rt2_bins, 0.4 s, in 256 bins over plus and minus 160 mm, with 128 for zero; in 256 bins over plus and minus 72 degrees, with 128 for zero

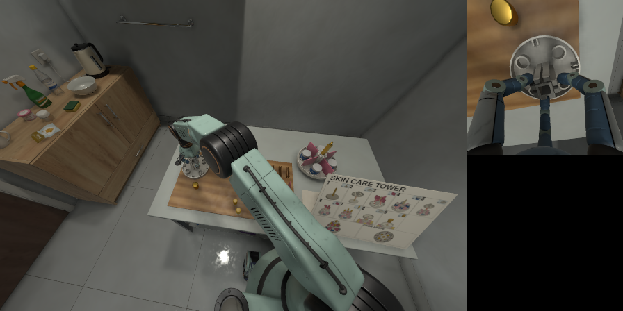R 442 491 856, 0 0 -100, 69 72 0, 45, tips 0 -30 147, 27 16 147, -26 15 147. Base. Camera 39 220 1559, 55 8 -83, 14 -99 0

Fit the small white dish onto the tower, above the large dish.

0 128 128 128 128 128 128 211 128 139 124 114 120 122 141 120 121 128 128 128
